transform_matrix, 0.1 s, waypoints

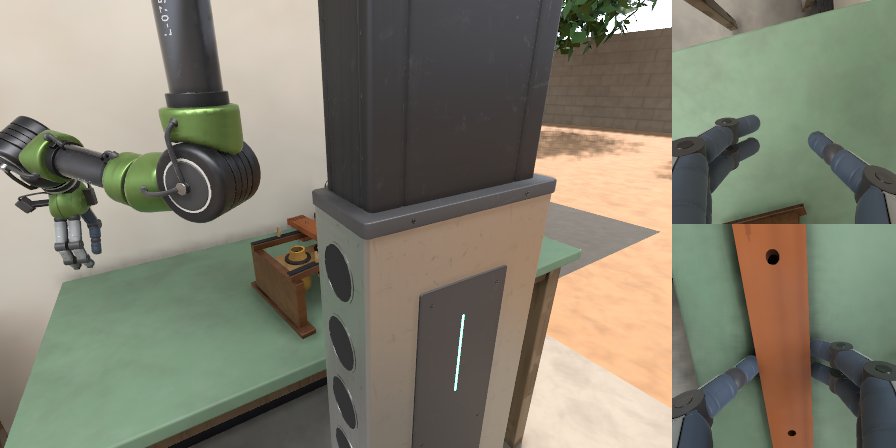R 602 -221 17, 0 0 -100, -99 -14 0, 43, tips 0 -30 145, 12 30 147, -12 30 147. L 381 440 172, 0 0 -100, 96 -27 0, 44, tips 0 31 146, 12 -30 147, -12 -30 147. Base. Camera -415 262 475, 84 -39 -38, -44 -90 -4
right matrix: 0.145 -0.989 -0.003 0.602 -0.989 -0.145 0.000 -0.221 -0.001 0.003 -1.000 0.017; gripper: 0.043; thumb: 0.000 -0.030 0.145; index: 0.012 0.030 0.147; middle: -0.012 0.030 0.147
left matrix: 0.268 0.964 -0.001 0.381 0.964 -0.268 0.004 0.440 0.003 -0.002 -1.000 0.172; gripper: 0.044; thumb: 0.000 0.031 0.146; index: 0.012 -0.030 0.147; middle: -0.012 -0.030 0.147
base: 0.000 0.000 0.000

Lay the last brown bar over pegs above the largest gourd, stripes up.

right matrix: 0.149 -0.989 -0.003 0.602 -0.989 -0.149 -0.003 -0.221 0.002 0.003 -1.000 0.036; gripper: 0.026; thumb: 0.000 -0.008 0.138; index: 0.012 0.012 0.142; middle: -0.012 0.012 0.142
left matrix: 0.271 0.963 -0.007 0.381 0.963 -0.271 -0.003 0.440 -0.004 -0.006 -1.000 0.172
